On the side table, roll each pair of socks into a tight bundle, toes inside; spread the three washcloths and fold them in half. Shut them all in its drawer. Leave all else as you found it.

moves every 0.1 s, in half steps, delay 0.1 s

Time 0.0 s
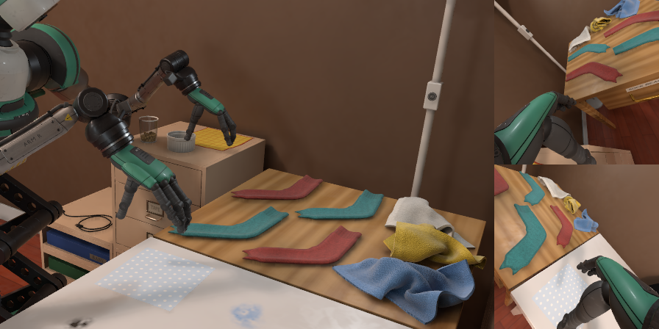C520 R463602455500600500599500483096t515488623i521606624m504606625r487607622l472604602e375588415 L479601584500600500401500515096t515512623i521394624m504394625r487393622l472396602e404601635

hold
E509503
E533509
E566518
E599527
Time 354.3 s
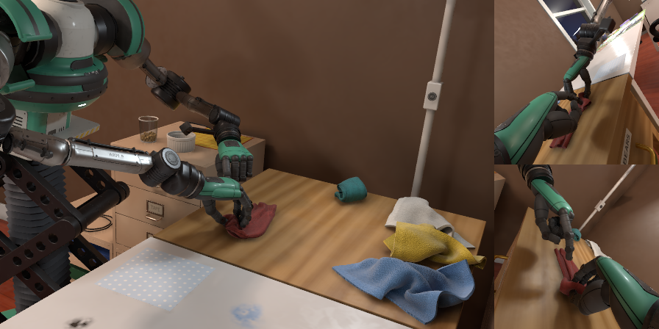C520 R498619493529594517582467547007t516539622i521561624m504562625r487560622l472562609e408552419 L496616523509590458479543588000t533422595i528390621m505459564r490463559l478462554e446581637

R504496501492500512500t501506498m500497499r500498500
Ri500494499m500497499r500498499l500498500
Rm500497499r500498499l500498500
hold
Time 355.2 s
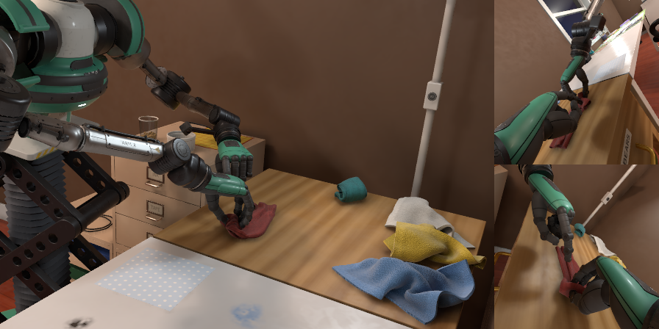C520 R499619494518598510584479550006t516539623i521559625m504560624r487557621l472558609e417544421 L496616523509590458479543588000t533422595i528390621m505459564r490463559l478462554e446581637

R511494506479496527500t500503499i499497499e562446532
R509496506479496527500t500502499m500499500r500499500l501499500
R511494506479496527500t500501500i500498500r500499500
R512494508481496526500t500500501i500499500
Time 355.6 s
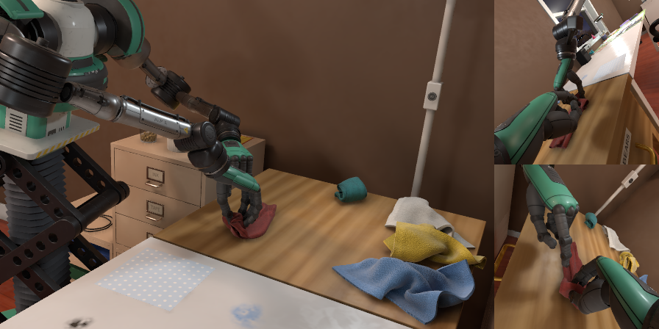C520 R501618495500600497584501554006t515538623i521559625m504559625r487556621l472557609e427536426 L496616523509590458479543588000t533422595i528390621m505459564r490463559l478462554e446581637

R510496510481496528500
R512496510481496528500t500501500r500499500l500499500
R512496508479496527500t500501500r500498500
R510496508479496527500l500499500
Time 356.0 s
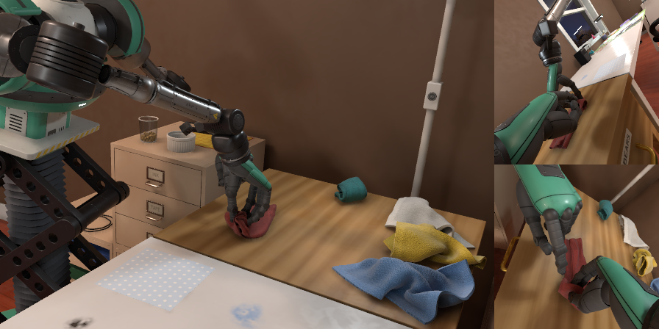C520 R503617496477596481579529554008t515536624i521559625m504559625r487555621l473556609e440532438 L496616523509590458479543588000t533422595i528390621m505459564r490463559l478462554e446581637

R510496510481496526500
R510496510481496526500t500500499
R512496508481496526500
R512496508481496526500
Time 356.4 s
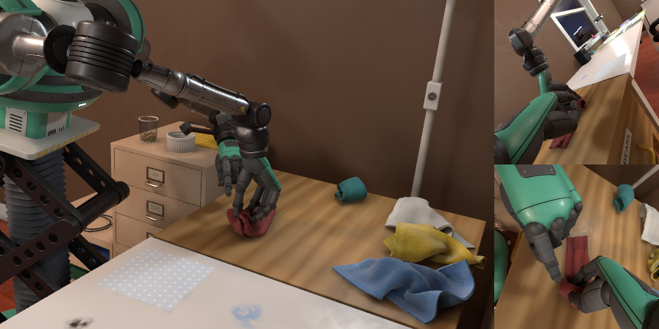C520 R504616498462587469570549552008t515536624i521559625m504559625r487553621l473556609e447532448 L496616523509590458479543588000t533422595i528390621m505459564r490463559l478462554e446581637

R510498508481494526500t500501500
R510498508479494527500
R510498508481496524500
R506498507489498515500
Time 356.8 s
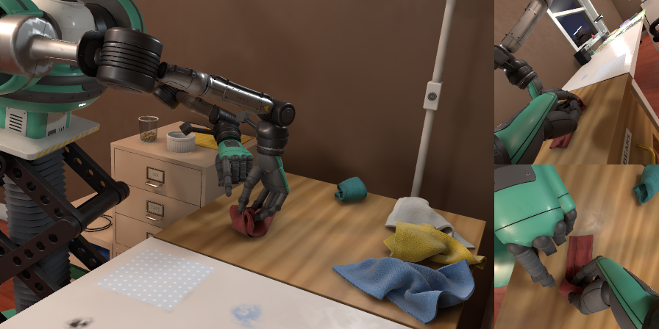C520 R506615499445570454554572544009t515535624i521559625m504559625r487553621l473556609e455537468 L496616523509590458479543588000t533422595i528390621m505459564r490463559l478462554e446581637

hold
hold
hold
hold
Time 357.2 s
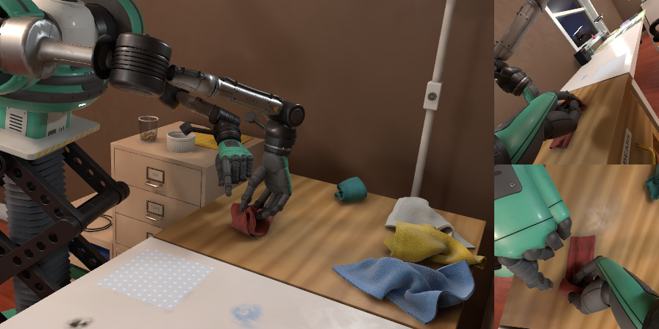C520 R506615499442566452550575543009t515535624i521559625m504559625r487553621l473556609e455538470 L496616523509590458479543588000t533422595i528390621m505459564r490463559l478462554e446581637

hold
hold
hold
L511504514500494500500
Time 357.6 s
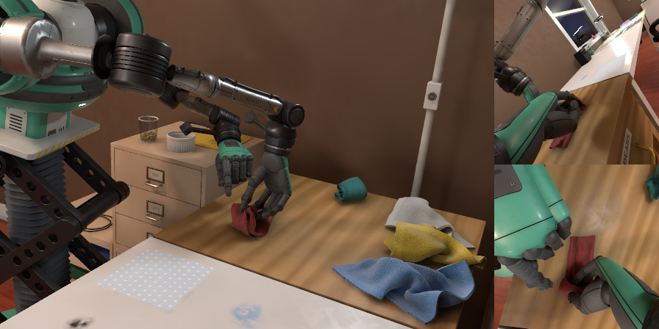C520 R506615499442566452551575543009t515535624i521559625m504559625r487553621l473556609e455538470 L496616523509590458479543588000t533422595i528390621m505459564r490463559l478462554e446581637

L522510526502488500500
L525514532502486500500
L525514530502486502500
L527514529502486502500
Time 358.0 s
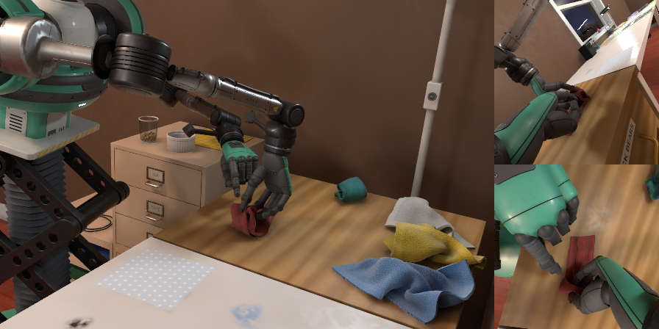C520 R506615499442566452551575543009t515535624i521559625m504559625r487553621l473556609e455538470 L501618529513590459472543586000t533422595i528390621m505459564r490463559l478462554e444580639

L527514529502486500500
L525514532502486500500
L525514530502486502500
L520516518
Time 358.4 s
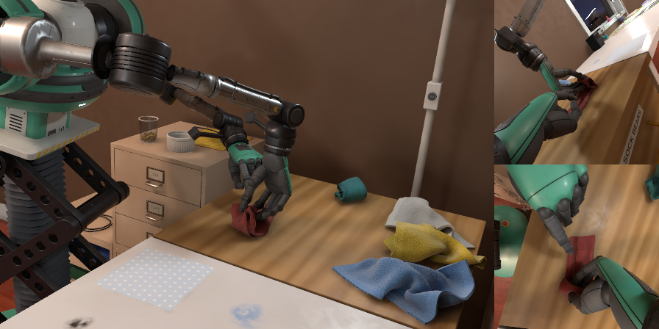C520 R506615499442566452551575543009t515535624i521559625m504559625r487553621l473556609e455538470 L507622536516591463462541583000t533422595i528390621m505459564r490463559l478462554e442579641

L515518505502498500500
L514520499
L512520500
L509518502
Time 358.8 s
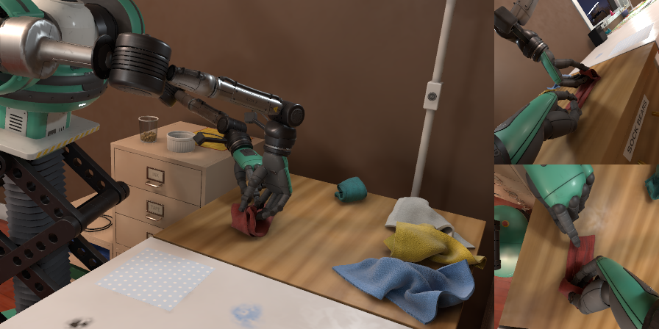C520 R506615499442566452551575543009t515535624i521559625m504559625r487553621l473556609e455538470 L510626537517592463461540583000t533422595i528390621m505459564r490463559l478462554e443580640

L504516499
L509510496
L517502492
L521500494
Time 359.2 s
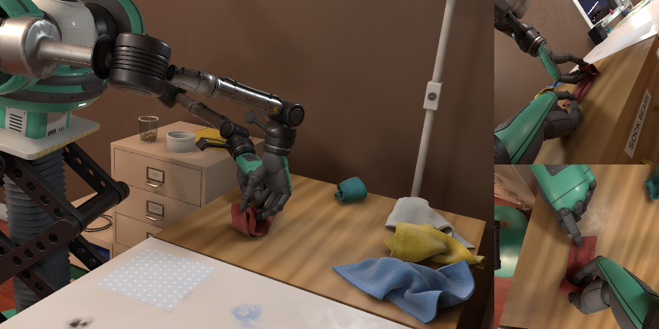C520 R506615499443566452551575543009t515535624i521559625m504559625r487553621l473556609e455538470 L512628536517591463461540583000t533422595i528390621m505459564r490463559l478462554e443581638

L519500494
L519500492
L518498490
L518500488i501501500
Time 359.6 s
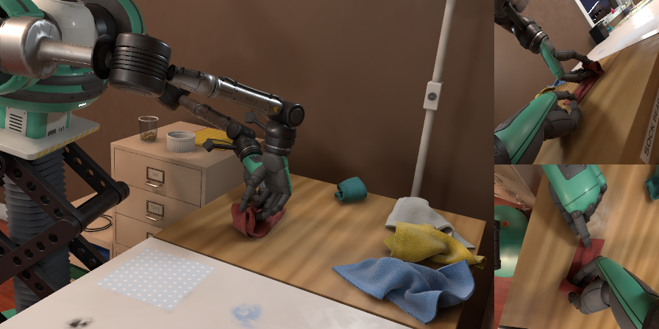C520 R506615499443566452551575543009t515535624i521559625m504559625r487553621l473556609e455538470 L516628535517592463461540583000t533422595i529390621m505459564r490463559l478462554e446582635

L516498488
L505490497
L493482506
L488476511
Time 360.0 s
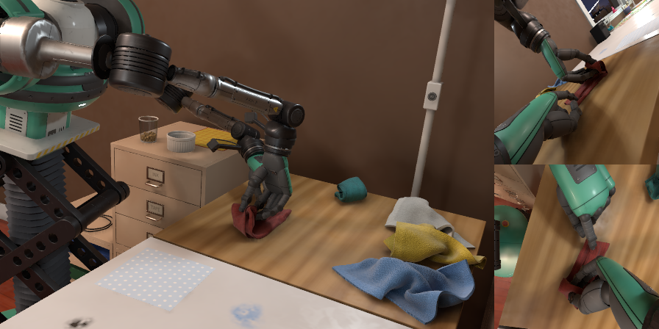C520 R506615499442566452551575543009t515535624i521559625m504559625r487553621l473556609e455538470 L518627533517592463461540583000t533422595i529391621m505459564r490463559l478462554e447582634

L486478509i499500500
L491486504
hold
hold
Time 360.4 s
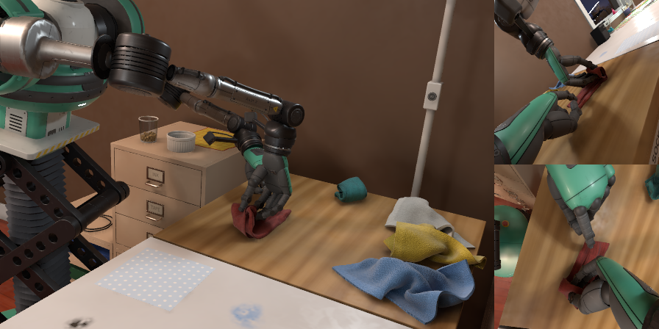C520 R506615499442566452551575543009t515535624i521559625m504559625r487553621l473556609e455538470 L516624535517592463461540583000t533422595i529390621m505459564r490463559l478462554e447581636

R502498502498500500500 L489494494500498500500
R503498504498498500500 L477490488498496498500
R503498505498498502500 L474488485
R503498505 L474488483498498500500
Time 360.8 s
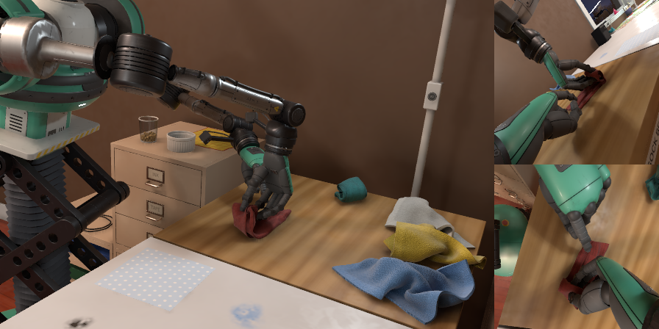C520 R506615500442565451550576542009t515535624i521559625m504559625r487553621l473556609e456538472 L513622533518591463460541582000t533422595i529390621m505459564r490463559l478462554e445582637

R505498505498498500500 L474486483500496500500
R505498503498498500500 L472488483500496500500
R503498505 L472488483498498498500
R503498505498498502500 L474488485498498498500
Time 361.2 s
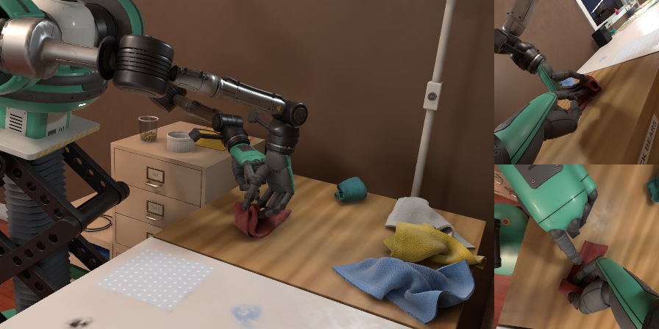C520 R507615501442564450549577542009t515535624i521559625m504559625r487553621l473556609e456539475 L507620529519591463458542581000t533422595i529390621m505459564r490463559l478462554e442584636

R505496505 L474488485498496500500
R505498505 L474488483500496500500
R503498505498498500500e500512512 L474488483500496500500
R503498505498498502500e501516514 L474486483
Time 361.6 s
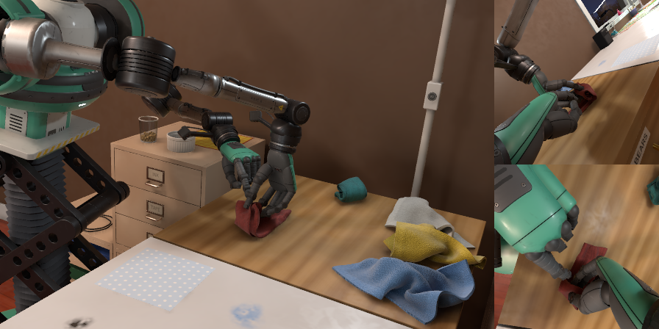C520 R508614502442563449548577542009t515535624i521559625m504559625r487553621l473556609e456540477 L503617526520591463456543579000t533422595i529390621m505459564r490463559l478462554e439587635

R503498505e501512516 L472488485498498498500
R503498505498500500500e503510514 L476490485498498498500
R503498504498500500500e500510510 L489500486
R502504502e500512508 L500512488
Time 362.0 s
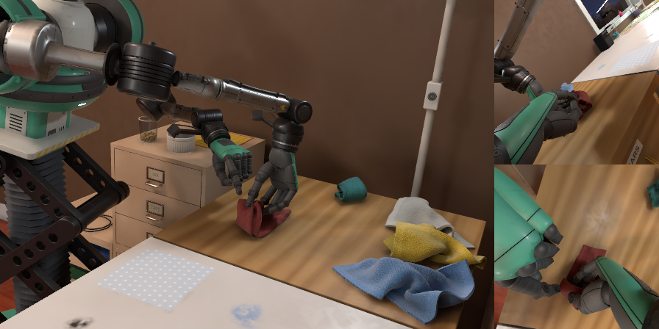C520 R509614503442562447546579541009t515535624i521559625m504559625r487553621l473556609e456543480 L497616522522590462455544578000t533422595i529390621m505459564r490463559l478462554e435591632

R502502502e499508506 L506516491
R502504502e499508504 L508516490
R500504502e499508504 L508516490
R500504502e499510504 L507516492
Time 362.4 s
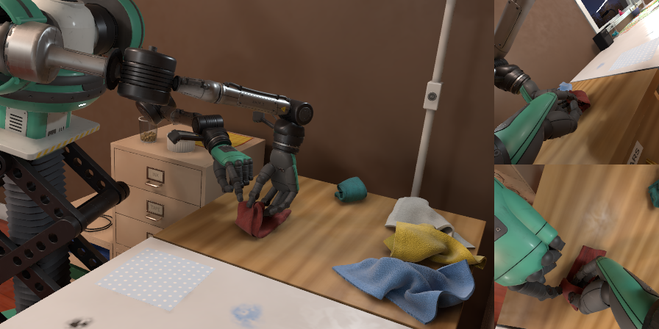C520 R509615503441562447546579541009t515535624i521559625m504559625r487553621l473556609e456545482 L499619520521590462455544578000t533422595i529391621m505459564r490463559l478462554e435592629

L505508495
hold
hold
hold
R495500497 L493492506
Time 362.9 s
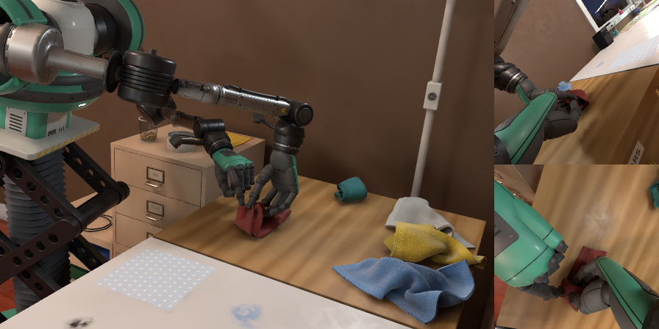C520 R510615503441562447546579541009t515535624i521559625m504559625r487553621l473556609e456546482 L500620520521590462455544578000t533422595i529391621m505459564r490463559l478462554e436593629

R490498492 L486486509
R488498490e496506472 L482484510
R488498490e497508474 L481484508
R488500492e497506476 L484490501
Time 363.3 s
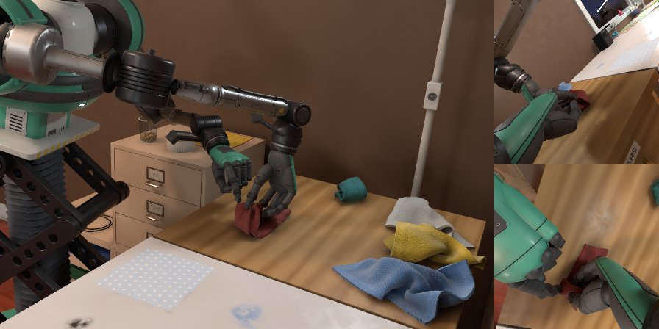C520 R508615502442562447546579541009t515535624i521559625m504559625r487553621l473556609e455546478 L497618521521590462455544578000t533422595i529391621m505459564r490463559l478462554e434592631

R490500492e497502478 L487494495
R488502492e496500480 L486496491
R488502492e496498482 L486496491
L491498494
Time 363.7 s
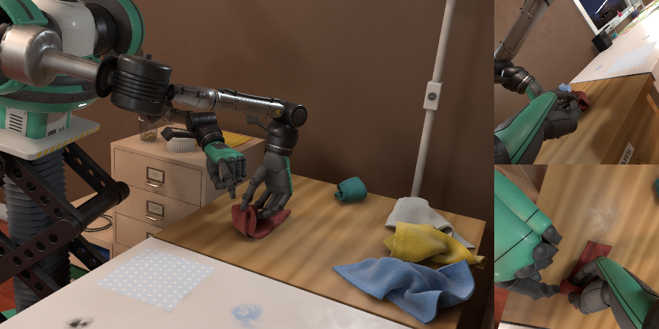C520 R505615500442562447546579541009t515535624i521559625m504559625r487553621l473556609e454546472 L494617520521590462455544578000t533422595i529391621m505459564r490463559l478462554e432593630

hold
hold
hold
L500502490
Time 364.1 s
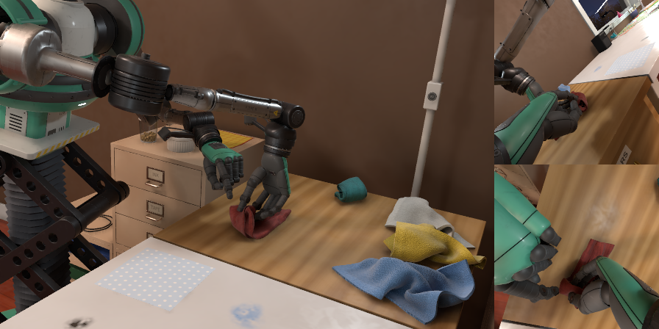C520 R505615500442562447546579541009t515535624i521559625m504559625r487553621l473556609e454546472 L493617520521590462455544578000t533422595i529391621m505459564r490463559l478462554e432593630

L502504479
L503504473
R502500500502500500500 L503504477
R503500504507500492500t500499500r500502500l500501500 L505506487
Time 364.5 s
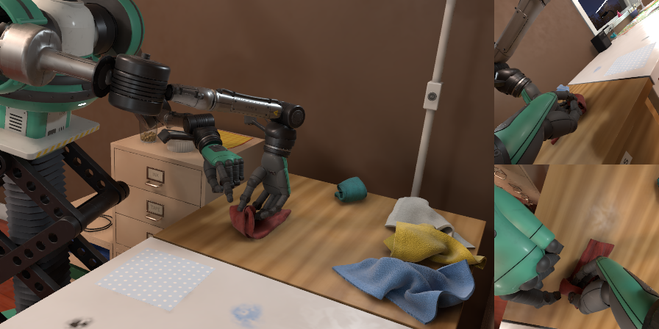C520 R505615500442562447546579541009t515535624i521559625m504559625r487553621l473556609e454546472 L493617516521590462455543578000t533422595i529391621m505459564r490463559l478462554e432595626

R503498504512500487500t500498500i500501500m500501500r500506500l500505500 L504506499
R503496504515500485500t500498500i500502500m500502500r500508500l500507500 L505506505
R505498503517498482500t500498500l500507500 L505506505
R505500503517500482500 L505506503
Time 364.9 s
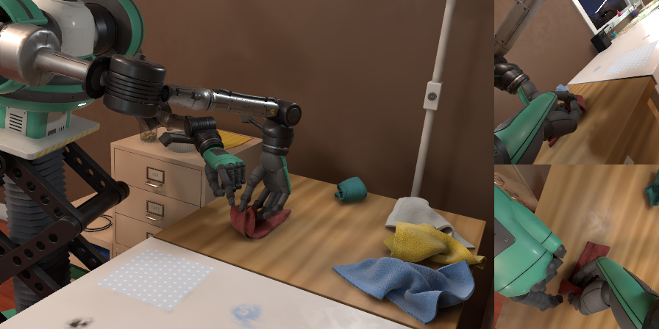C520 R506615500447570452552571547011t515533624i521560625m504560625r487558621l473560609e453546466 L495619515521590462455543578000t533422595i529391621m505459564r490463559l478462554e433595625

R503500504517500482500t500499500i500502500m500502500r500502500 L505508503
R502500502519500482500t500499500l500501500 L505508505
R502500502520500479500t500498500r500502500l500501500 L505506505
R502500502522500477500l500501500 L503504504
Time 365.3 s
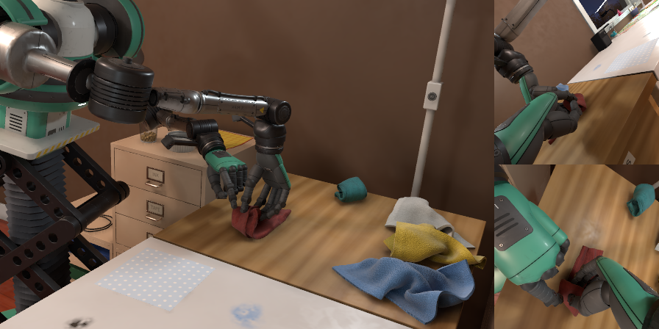C520 R508616501459584463562555556015t515532624i521562625m504562625r487562621l473564609e448547453 L496621516521590462455544578000t533422595i529391621m505459564r490463559l478462554e434595626

R502502502522500477500i500501500m500501500l500502500 L503506504
R500500502522500477500l500501500 L505506505
R501500504522500477500t500498500i500503500m500503500r500502500l500503500 L505506505
R500500502519500482500l500502500e474506465
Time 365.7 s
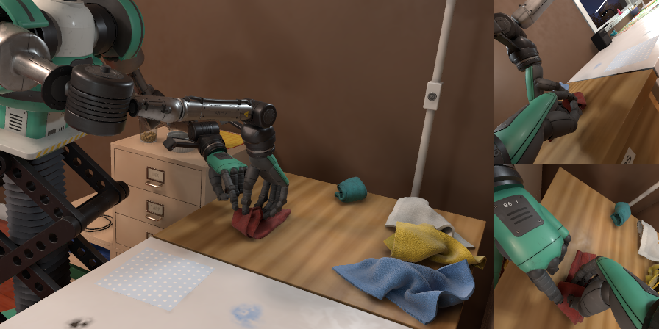C520 R509616502475594477570534563018t515530624i521563625m504563625r487564621l473566609e441549443 L497622517521590462455544578000t533422595i529391621m505459564r490463559l478462554e434594627

R502498502513500485500t500497500i500503500m500503500r500503500l500503500 L500502502
R502498502512500487500t500497500i500503500m500503500r500503500
R500498502512500487500t500497500r500503500l500503500
R500498502512500487500t500497500i500503500m500503500r500503500l500503500 L500500500
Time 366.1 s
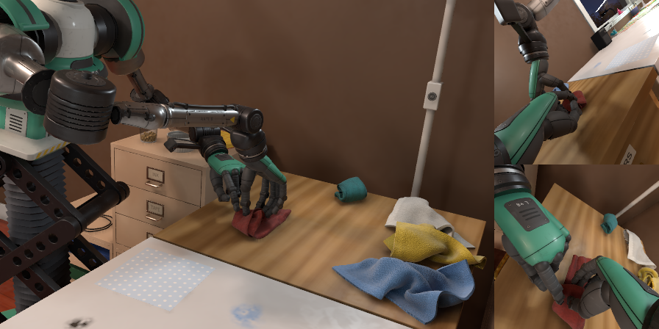C520 R510616503485598486573520565024t515527624i521567625m504567625r487567621l473569609e438550439 L497622517521590462455544578000t533422595i529391621m505459564r490463559l478462554e434595627

R500498502512500487500t500497500i500503500r500503500l500503500 L500502500
R500500502512500487500t500497500i500503500m500503500r500503500l500503500
R500500502512500489500
L500500500
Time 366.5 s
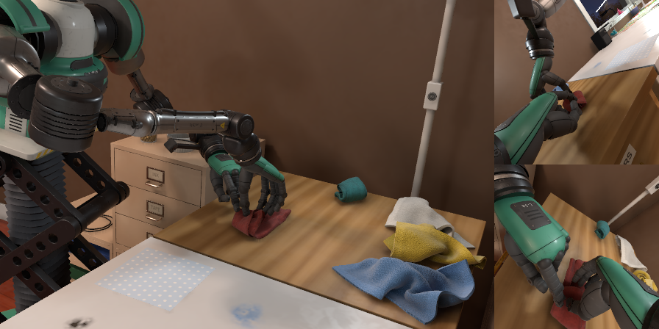C520 R510616504496600496574506567032t514524624i521571625m504570625r487571621l472573609e433552434 L497623517521590462455544578000t533422595i529391621m505459564r490463559l478462554e434595627

R500498500504500497500
hold
hold
R498498498508500490500
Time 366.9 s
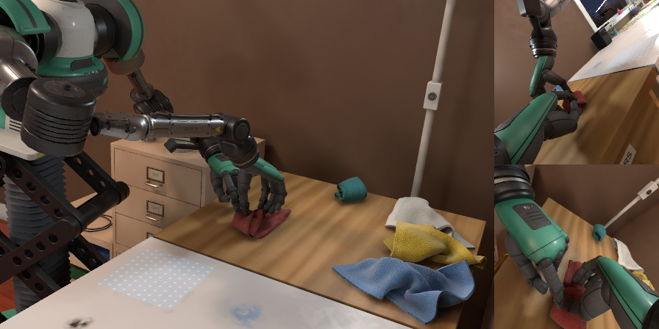C520 R511616504498600498574502567033t514523624i521571625m504571625r487572621l472574609e432553434 L497623517521590462455544578000t533422595i529391621m505459564r490463559l478462554e434595627

R495496497517500482500
R493494495520500477500 L500500500
R493494495522500477500
R495494495522498477500
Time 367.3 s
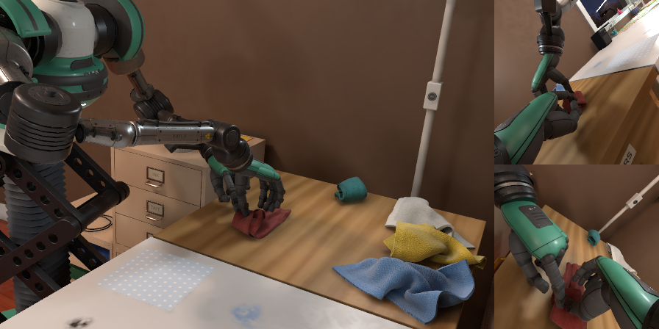C520 R510615504511599510574485566033t514523624i521571625m504571625r487572621l472574609e424556428 L497623517521590462455544578000t533422595i529391621m505459564r490463559l478462554e434594627

R495494495520498477500
R495496497520500479500
R495498497522500479500t501502500i500498500m500498500r500497500l500497500
R493500495520500479500t501504499i500499500m500500501r500495500l500495500e473502487
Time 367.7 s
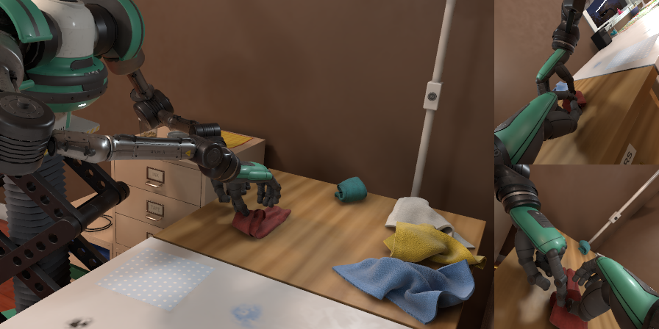C520 R510613503527593524569464562033t514523624i521571625m504571625r487572621l472573609e416559425 L497623517521590462455544578000t533422595i529391621m505459564r490463559l478462554e434594627

R491500496518500480500t501508499i500498500m500499500
R491500496515500483500t500504500i500497500m500496500r500497500l500497500e512452487
R492504491514500487500i500496500m500495500e525434491
R497502484512502487500t500501501i500496500m500496500r500496500l500496500e517454494
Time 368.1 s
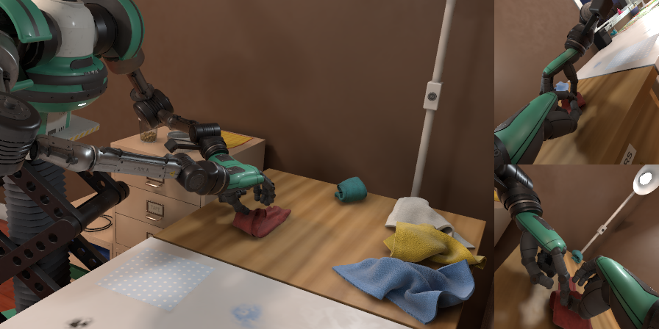C520 R509613503538585535563448558025t515529623i521569625m504569625r487567621l472569609e415555423 L497623517521590462455544578000t533422595i528391621m505459564r490463559l478462554e434594627

R490504492515500485500t500502500i500496500m500495500e504486497
R492502493512500487500t500503500i500496500e498500498 L500498500
R498500498496500503500i500499500m500499500r500497500l500497500
R501502506483500518500t500499500m500499500r500499500l500499500
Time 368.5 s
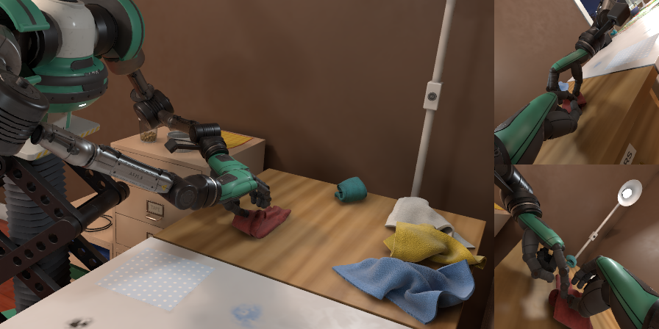C520 R508614501547578542558437552017t515531624i521563625m504563625r487563621l472565609e417549422 L497623517521590462455544578000t533422595i528391621m505459564r490463559l478462554e434594627

R502500512480498523500t500499500r500498500l500498500e482540504
R502498508480498523500t500504499i500497500m500498500r500496500l500496500e473566510
R504500499478500523500t500500501i500499500m500501500r500499500l500499500e488548511
R504500499476502523500t500504499i500498499m500499499r500498500l500498500
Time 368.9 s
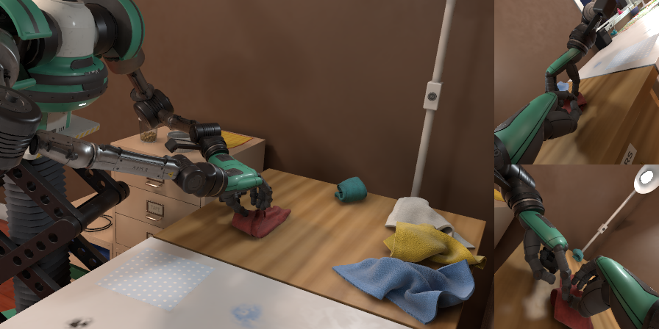C520 R508614502533590530566455560014t515533624i521562625m504562625r487559622l472561609e414558423 L498623517521590462455544578000t533422595i529391621m505459564r490463559l478462554e434594627

R506500501477502525500t501509498i500496499m500497499r500498500l500498500
R507500503479500525500t501513496i500494498m500495499
R505502503478500523500
R505502503476500523500t500506498i500496499m500497500r500498500l500498500
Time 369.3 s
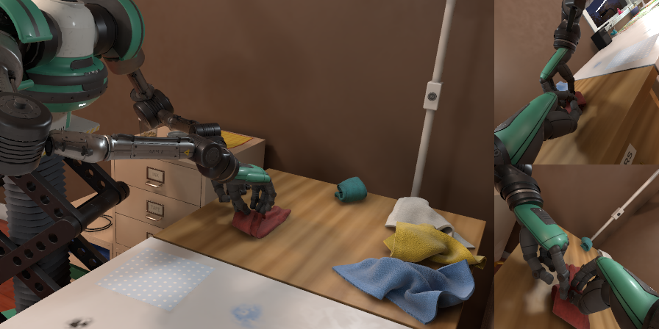C520 R508615501516598514572479566001t516542621i521557623m504559624r487557622l472559609e421557427 L498623517521590462455544578000t533422595i528391621m505459564r490463559l478462554e434594627

R505500503476500523500
R503500504478500523500
R502500502487500515500t500503499m500498499r500498500l501499500
R500500502t500502500i500498500l501499500
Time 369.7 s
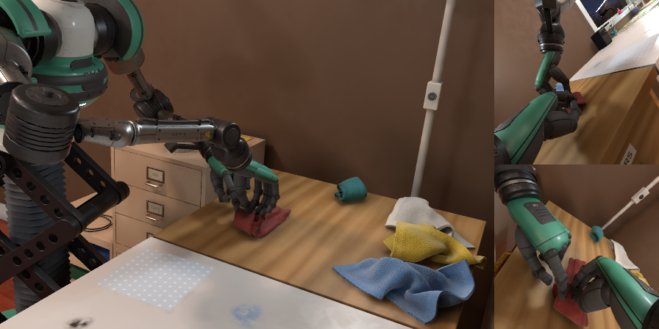C520 R508616502500600500574500567000t516544621i521556623m504557624r487556622l472558609e428554431 L498623517521590462455544578000t533422595i528391621m505459564r490463559l478462554e434594627

Rt500501500m500499500
Rt500500501i500499500l500499500
Rt500498501r500499500l500498500
R502500500495500505500t500498501i500500501l500499500
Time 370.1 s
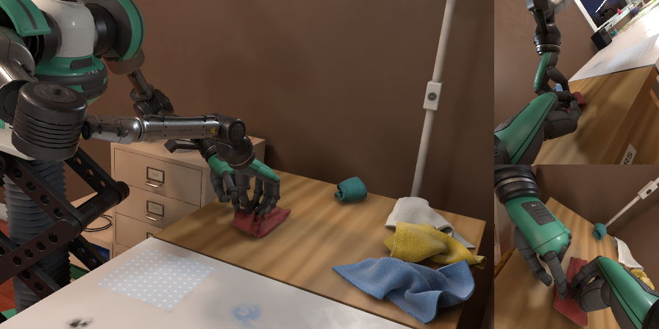C520 R508616502498600498574503567000t516544621i521556624m504556624r487554622l473557609e429554432 L497623517521590462455544578000t533422595i528391621m505459564r490463559l478462554e434594627

R502502502487500515500t500496502i500501501m500501501r500502500l500502500
R505502503480500521500t499492502i500504501m500504501r500506500l500506500
R505498503478500523500t499492502m500504501r500507500l500507500
R504496501478500523500t500492501i500505501m500505501r500507500l500507500
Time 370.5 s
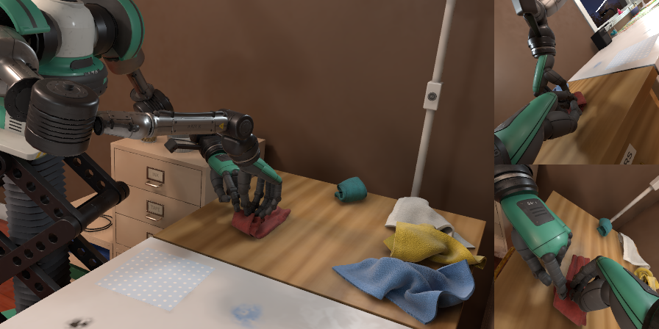C520 R508616502489599490573515566003t515539624i521557625m504557625r487556621l473558609e434552436 L497623517521590462455544578000t533422595i528391621m505459564r490463559l478462554e434594627

R504494501478500523500t500495500i500503500m500503500l500504500
R504496501478500523500t500496500i500504500m500504500r500504500l500504500
R504494501478502521500l500502500
R504496501478500521500t500497500i500503500m500503500r500503500l500503500
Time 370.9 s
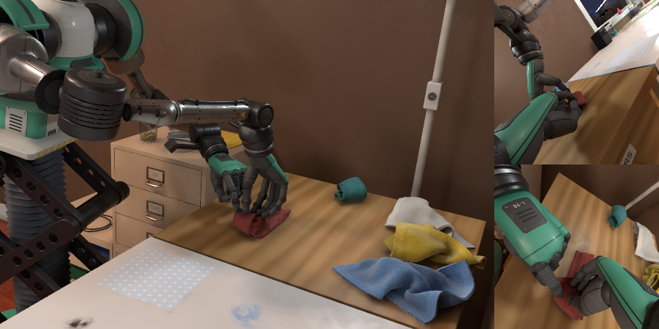C520 R509615501470591473568541561017t515531624i521563625m504563625r487564621l473566609e445549448 L498623517521590462455544578000t533422595i528391621m505459564r490463559l478462554e434594627

R504496501478500523500i500502500
R500498498t500495500i500505500m500504500r500504500l500505500 L498498502
R492496493503500495500t500494500i500506500m500505500r500505500l500505500e492492479 L497494507
R487498488515500483500 L495492507
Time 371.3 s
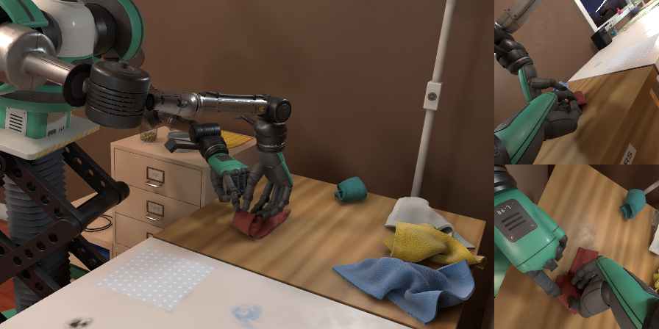C520 R509614501459584463562555556025t515527624i521567625m504567625r487567622l473570609e448547453 L497623518521590462455544578000t533422595i528391621m505459564r490463559l478462554e434594627

R485500487520500477500t500493500i500507500m500507500r500507500l500507500 L493492508
R485502487522500477500t500496500i500503500m500504500r500504500l500504500 L494492509
R485500489522500477500t500492500i500507500m500508500r500508500l500508500 L496492509
R485500489520500479500t500497500i500503500m500503500r500503500l500503500 L496492509
